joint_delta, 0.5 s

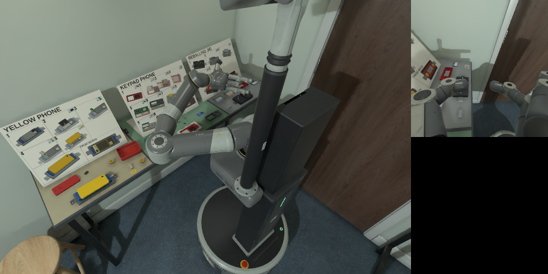R joints -71 91 -102 132 -135 -49 -32, 426 -229 232, -7 -95 -29, -99 3 13, 41, tips 0 -33 158, 30 124 158, 0 31 160, -30 124 158. Torso joints 657. Base. Camera -311 552 859, 55 -43 -72, -61 -79 0

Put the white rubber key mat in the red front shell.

R502499500500500502498501t500499500i500500500m500500500r500500500 B527501531
